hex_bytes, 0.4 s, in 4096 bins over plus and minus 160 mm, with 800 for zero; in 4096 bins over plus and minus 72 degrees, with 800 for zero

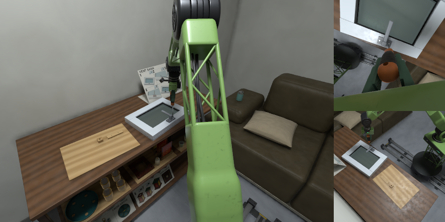R 42 539 935, 0 100 1, 13 -1 99, 31. Camera 738, 0 56 83, 100 0 0

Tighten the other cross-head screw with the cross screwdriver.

8008008007FF7FABE8FE0
